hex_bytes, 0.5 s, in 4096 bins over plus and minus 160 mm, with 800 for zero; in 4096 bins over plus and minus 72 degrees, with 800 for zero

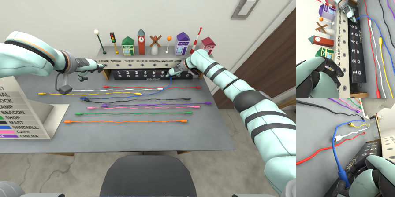R 149 470 486, -6 92 40, -99 1 -16, 0, tips 20 32 89, 15 50 91, 5 38 53. L -232 295 313, -29 91 30, -71 1 -71, 30, tips 13 -10 91, 13 -68 91, 5 -37 62. Base. Head 0 46. Camera 501, 0 83 55, 100 0 0

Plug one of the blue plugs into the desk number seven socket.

82C82880780C7C580DFC482773A8607D48DA8798008008007FF7F3805800800800A0D800800800800800800800800800800800800800800
